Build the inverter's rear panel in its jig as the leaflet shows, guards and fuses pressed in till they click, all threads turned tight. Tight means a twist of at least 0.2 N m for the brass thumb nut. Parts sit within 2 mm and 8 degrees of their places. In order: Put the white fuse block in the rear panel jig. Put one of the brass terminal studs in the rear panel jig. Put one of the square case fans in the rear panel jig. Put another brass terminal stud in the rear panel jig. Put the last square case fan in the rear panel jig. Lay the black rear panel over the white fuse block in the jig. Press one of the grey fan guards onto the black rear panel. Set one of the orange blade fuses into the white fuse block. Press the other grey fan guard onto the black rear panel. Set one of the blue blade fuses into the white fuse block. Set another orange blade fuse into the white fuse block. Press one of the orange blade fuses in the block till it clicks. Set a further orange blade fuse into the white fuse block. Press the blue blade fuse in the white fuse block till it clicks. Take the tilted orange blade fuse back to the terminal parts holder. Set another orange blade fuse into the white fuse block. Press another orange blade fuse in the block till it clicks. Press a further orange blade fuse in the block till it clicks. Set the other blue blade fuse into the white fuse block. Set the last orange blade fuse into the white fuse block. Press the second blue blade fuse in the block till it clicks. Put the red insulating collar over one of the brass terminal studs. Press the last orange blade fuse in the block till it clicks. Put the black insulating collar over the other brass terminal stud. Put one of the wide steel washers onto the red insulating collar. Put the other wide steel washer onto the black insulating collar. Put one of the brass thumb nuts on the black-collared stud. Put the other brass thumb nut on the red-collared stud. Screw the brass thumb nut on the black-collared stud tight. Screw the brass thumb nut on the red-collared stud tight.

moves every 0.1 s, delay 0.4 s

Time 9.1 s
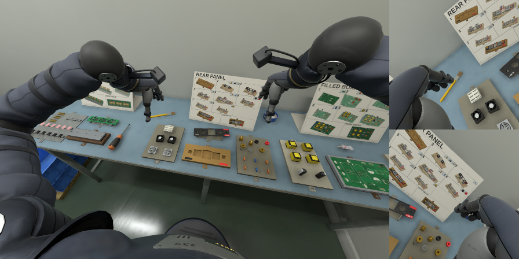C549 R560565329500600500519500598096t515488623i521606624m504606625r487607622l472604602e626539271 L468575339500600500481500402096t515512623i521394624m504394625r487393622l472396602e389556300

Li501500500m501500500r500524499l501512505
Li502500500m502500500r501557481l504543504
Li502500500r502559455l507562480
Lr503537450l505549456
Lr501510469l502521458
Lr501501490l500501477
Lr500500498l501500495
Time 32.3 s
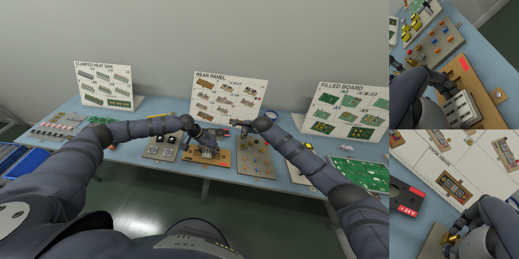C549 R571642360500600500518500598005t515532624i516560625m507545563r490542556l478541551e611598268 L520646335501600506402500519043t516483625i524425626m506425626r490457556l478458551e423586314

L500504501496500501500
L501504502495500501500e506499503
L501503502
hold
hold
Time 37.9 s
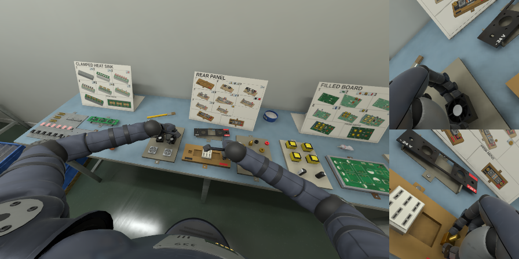C549 R542648332501600499517500599005t516532624i516560625m507545563r490542556l478541551e604608262 L471647359500600500473500404037t515481625i524429626m507429626r490460566l479460559e395584296

Lt501486497i499508498m499507498r500500497
L500497500r500500497l501500498
L500494500r500500497l500500498
L500488500
L500484500m500507498r500499497l500500498
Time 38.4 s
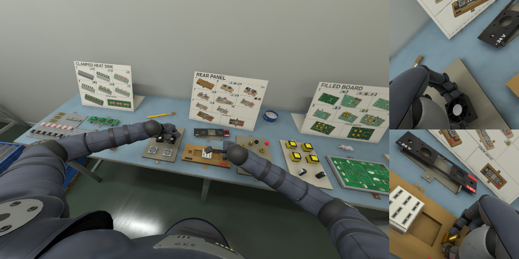C549 R542648332501600500517500599005t516532624i516560625m507545563r490542556l478541551e605608262 L471647359500600500473500404035t515479624i524429626m507429625r490460562l479460556e395584296

L500488500
Lr500499498l500499498
hold
Lt500486497r499499498
Rt501510497i502491497
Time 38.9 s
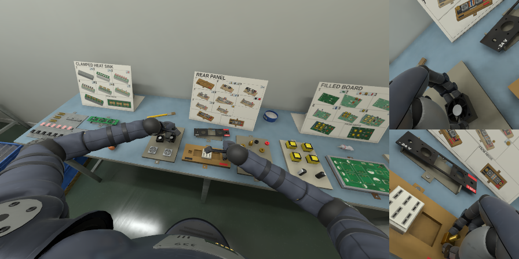C549 R542648332501600500517500599005t516532624i516560625m507545563r490542556l478541551e605608262 L471642359500600501473501404035t515479624i523429625m506429625r490459559l479460553e394582296

Rt500503499i500497499 Lr499499499l500499499
Rt500499500i500501500
Rt500498500i499502500
Rt500497500i500503500
Rt500496500i500504500
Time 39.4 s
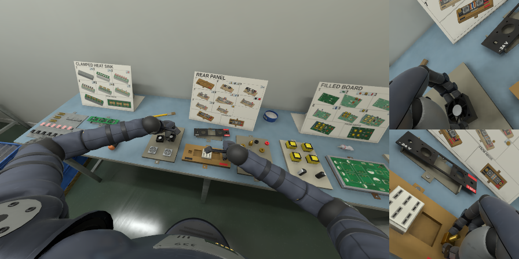C549 R542648332501600500517500599006t516532624i516560625m507545563r490542556l478541551e605608262 L471642359500600500473500404035t514480624i523429625m506429625r490458556l478459552e394582296

Rt500496500i500506500m500501503r500500503l500500503
Rt500498500m500499504r500499504l500499503
Ri500504500m499499508r500500505l501498506
Ri500501500m499499508r500499504
R500499500m500499504r500500503l500500503
R500491500m500500502r500500502l500500502
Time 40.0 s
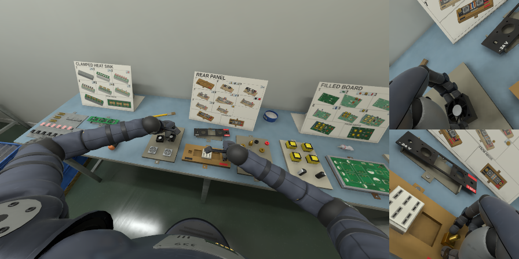C549 R542648332501600500517500599015t515526624i515567625m507545565r490542559l478541553e605608262 L471642359500600500473500404035t514480624i523429625m506429625r490458556l478458551e394582296

R500483500m500500502r500500502l500500502 L502499499
R503479501 L510496495
R508480504r500499501 L522492491500499501500
R521484510500501501500r500499501 L536492486e522508517
R533489517500502501500e519485498 L546493481500498502500e531512520
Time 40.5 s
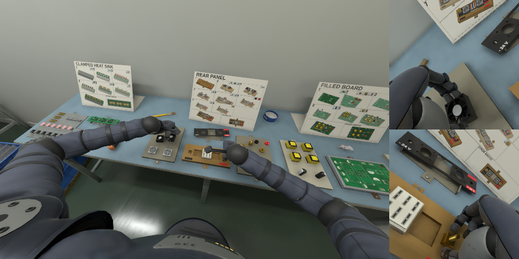C549 R542645332500600500517500599015t515526624i515569625m506543572r490542563l478540558e605608262 L471642359500600500473500404035t514480624i523429625m506429625r490458556l478458551e394582296

R541493521500502500500r500500501 L551495479500498502500e539516521
R544495522500502500500r500500501 L552497478500498502500e544517520
R545497523500502500500 L552499478501498502500e548517518
R545498523500502500500 L552499478501498502500e552516515
R543500521500502500500 L552501478500498502500e554514512
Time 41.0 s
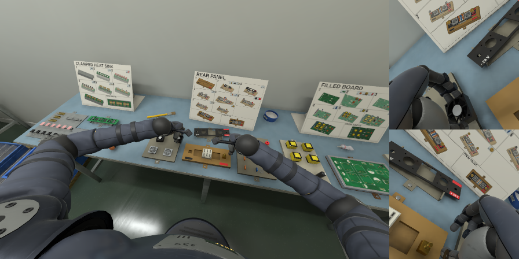C549 R552637337500600500519500598015t515526624i515568625m506543574r490540565l479539559e612601262 L488638352498600500475500403035t514480624i523429625m506429625r490458556l478458551e407588304

R539502519500502500500 L552503478500498502500e555512508
R529504515 L549505479500498502500e554511504
R520505510501501500500 L543508481500498502500e548510500
R510503504 L530512487
L516514493
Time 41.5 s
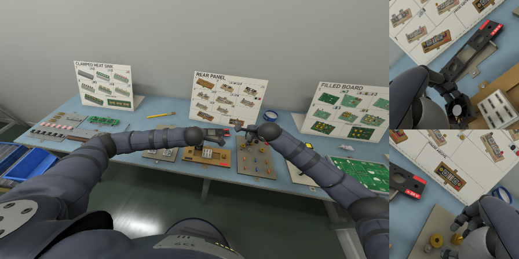C549 R577636350500600499522501597015t515526624i515568625m506543574r490540566l479539559e619595260 L518638339494600501479500402035t514480624i523429625m506429625r490458556l478458551e434596312

R499500500 L505510497
L501504499
hold
Lt502486497i500507499r500499500
hold
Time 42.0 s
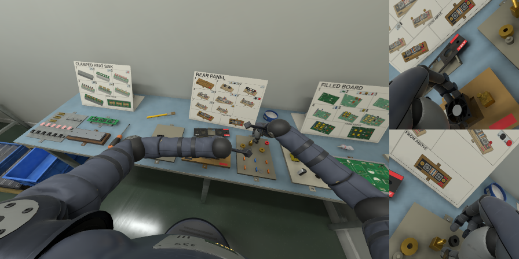C549 R583637352500600500523500597015t515526624i515568625m506543574r490540566l479539559e620594259 L532644333492600501481499402035t514480624i523429625m506429625r490458556l478458551e449600310

hold
hold
R499505500500501500500 L500501500500499500500
R500511500500502500500 L500503500501498500500
R500515500 L500504500
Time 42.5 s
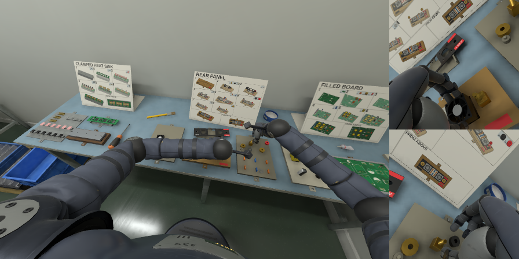C549 R583638352500600500523500597015t515526624i515568625m506543574r490540566l479539559e620594259 L532644333492600501481500402035t515479624i524429626m506429625r490457556l478458551e450600310

R500515500 L500503500
R500513499 L501502500
R500510499 L502501499
R500508500 L501501499499500499500
R500506500t500503500i500497500 L500502500499500497500
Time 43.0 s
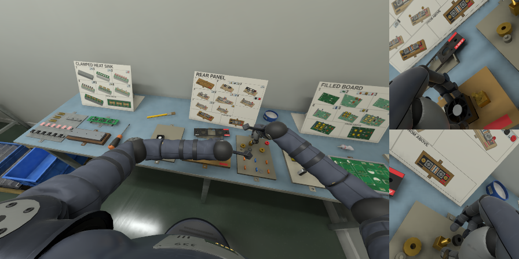C549 R583642353500600500525500597015t515526624i515568625m506543574r490540566l479539559e618596259 L532645333492600502482500402035t515479624i524429626m506429625r490457556l478458551e450601310

Rt500504500i500496500 L498503500499500495500
Rt500504500i500496500 L497504500499500494500
Rt500504500i500496500
Rt500503500i500495500
Rt500503500i500495500
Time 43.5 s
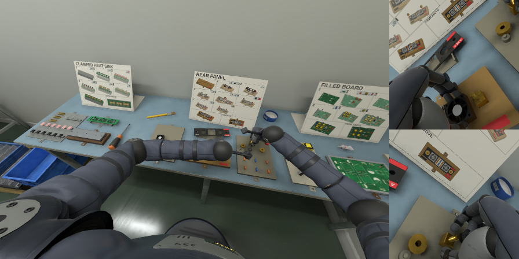C549 R583647352500600500525500597013t515527624i516567625m506543574r490540566l479539559e618598258 L532646333495600501483500402035t514480624i524429626m506429625r490457556l478458551e448602309

Rt500501500i500497500
R500500500t500504499i500496499r500500499 L500500500
Rt500509497i501491497m500500497r500500497l500500498
Rt501513496i502488496l501500497
Rm500500497r500500497
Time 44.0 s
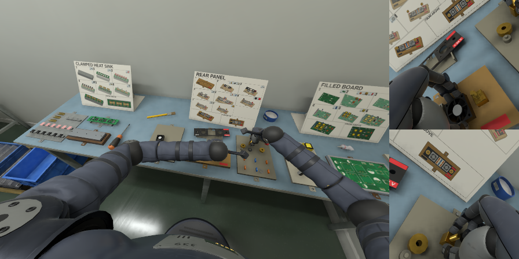C549 R583647352500600500525500597006t515531625i516562626m506543574r490540566l479539559e618598258 L532647333499600500483500402035t515479624i524429626m506429625r490457556l478458551e447602308

R500497500t501513496i502488496m500500497r500500497l501501498
R500494500m500500497r500500497l500500498
R500488500m500500497r500500497l500500498
R500484499
R500488500m500500497r500501497l500501498
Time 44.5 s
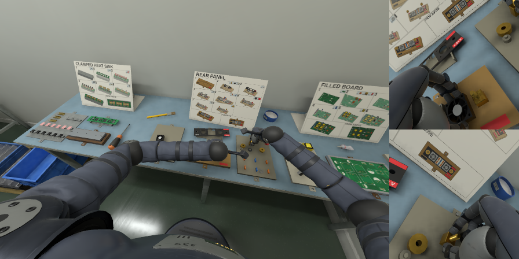C549 R583647352500600500525500597004t515533624i516561625m506544570r490540562l479540556e618598258 L532647333499600500483500402035t515479624i524429626m506429625r490457556l478458551e447602308

R500495500
hold
Rm500500497r499501498l500501498
Lt501489498i499506499m500505498
Lt500496500i500502500m500502500
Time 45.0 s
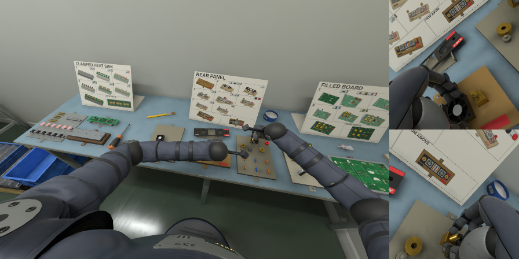C549 R583642352500600500525500597004t515533624i516561625m506544566r490541558l479541553e619596259 L532647333499600500483500402035t515479624i524429626m506429625r490457556l478458551e447602309

Rm500501499r500502499 Lt500501500i500499500m500499500
Lt500502500i500498500m500498500
Lt500503500i500497500m500497500
Lt500504500i500496500m500496500
Lt500504500i500494500m500494500r500502503l501502502
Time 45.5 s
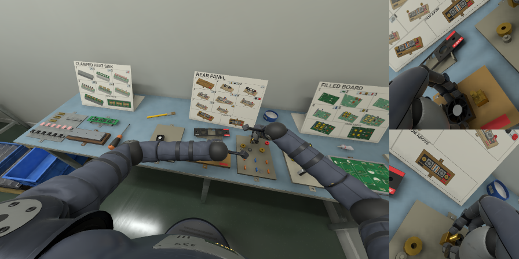C549 R583642352500600500525500597005t515533624i516561625m507544563r490543556l478542551e619596259 L532647333499600500483500402038t515481625i524428626m506428626r490457556l478458551e447602308

Lt500502500r500503504l501502505
Lr500502506l501502505
Ll500501502
L500498500l500500502
L499491500500501499500r500500502l500500502
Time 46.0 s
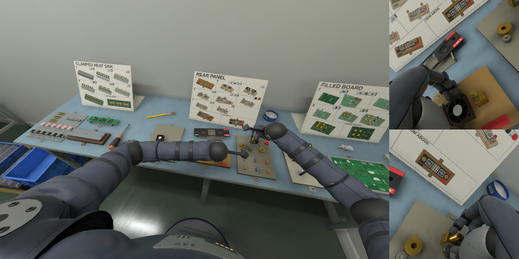C549 R583642352500600500525500597005t515533624i516561625m507545563r490543556l478542551e619596259 L532647333499600500483500402049t514485624i524422626m506422626r490459559l479460553e447602309

L496484501500502499500r500500502
L485486505500508500500r500500502l500500502e478488507
R498499500 L473491509500514500500r500500502e462484506
R489496499499500499500 L466494512500517500500
R477493497 L465496512500518500500l501500501
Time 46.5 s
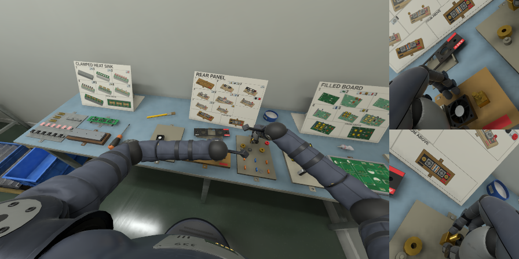C549 R583642352500600500525500597005t515533624i516561625m507545563r490543556l478542551e619596259 L531643334500600500480500402050t514485625i524421626m506421626r490460564l478461558e445601309

R464493495499499499500 L465497512500518500500
R455495493498499499500e482506518 L465497512500518500500
R449497493497499499500e477507521 L465498512499518500500
R448497493498499498500e472508522 L466499512499518499500
R447498493498499498500e469508522 L466499513500518500500
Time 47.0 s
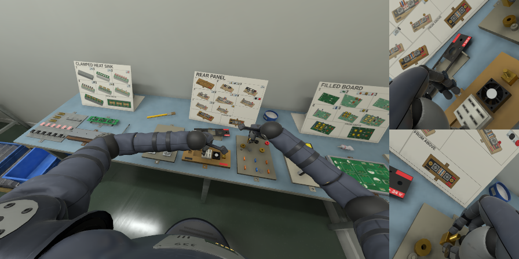C549 R574640351501600499525501597005t515533624i516561625m507545563r490543556l478542551e615598262 L515641339500600500453500412050t514485625i524421626m506421626r490460566l479461559e423593310

R446499492497499499500 L465499512500518500500
R447499492497498499500 L465499512500518500500
R447500492498498498500 L466500512500518500500
R447501493498499498500 L466499512500518500500
R447501493498499499500e459502517 L466499512499518500500
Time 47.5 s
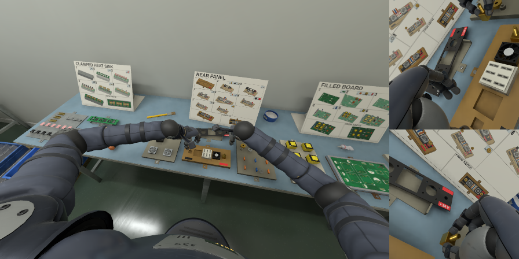C549 R544639347503600494523505597005t515533624i516561625m507545563r490543556l478542551e600602273 L495640346500600500424500435050t514485625i524421626m506421626r490460566l479461560e403581305

R447502493498499499500e459500516 L465500512499518500500
R448503492498499499500e457500513 L466500512500518500500
R450505492498499499500e457500509 L466501512500519500500
R455506493498499499500e463495510 L466501512500519500500
R468510495499499499500e476491510 L466502511500519500500
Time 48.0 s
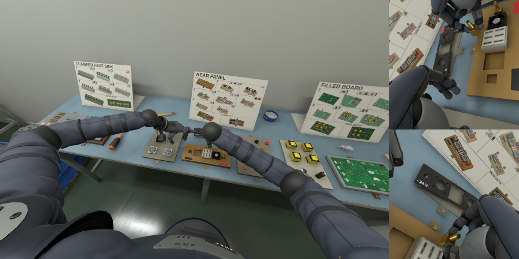C549 R515639343507599490521508598005t515533624i516561625m507545563r490543556l478542551e579604283 L476640353499600500407499463050t514485625i524421626m506421626r490460566l479461560e393572300

R481511498e488491508 L468502511500518500500
R492508499e495494505 L474503510500515500500
L480504507500512500500
L489503503500507500500
R500499499499500500500 L496502501
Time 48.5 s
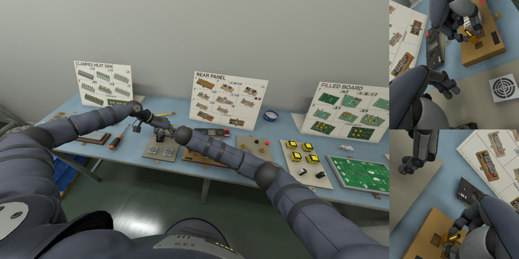C549 R498644340509599488520510598005t515533624i516561625m507545563r490543556l478542551e563601288 L460641359500600500400500493050t514485625i524421626m506421626r490460566l479461560e392573298

hold
hold
hold
R501502500 L500503500
R501503500500499500500e503497502 L500506500
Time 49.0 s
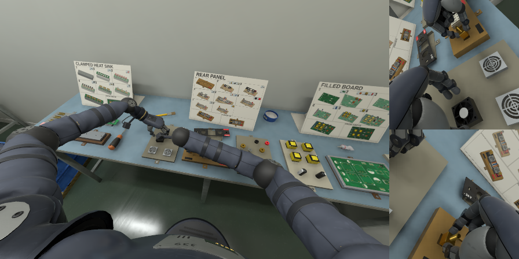C549 R497644340508599488519511598005t515533624i516561625m507545563r490543556l478542551e562600288 L454642361500600500400500504050t514485625i524421626m506421626r490460566l479461560e393574299

R500504500e504494504 L500509500500501500500
Re503493505 L500510500
R499501501t502512497i502487496 L500508500
R499501502e501493504 L500505500t501496500i500505500m500505500
R499501500502500502500e505493504 Lt501495500i500506500
R501502499505500504500e511497501 L500501499t500495500i500506500m500506500
